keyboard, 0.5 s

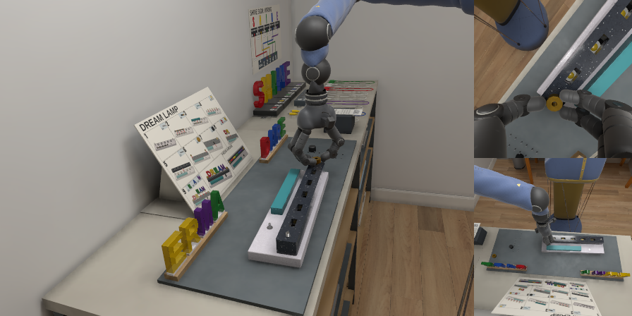R 195 455 1002, 1 100 0, -97 0 -24, 21, tips 0 -23 158, 15 20 159, -15 21 159. Base. Camera 1392, -3 39 92, 100 9 0

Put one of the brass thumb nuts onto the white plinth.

> a1 w1 q50 z2 index 0 1 0 middle 0 -1 0
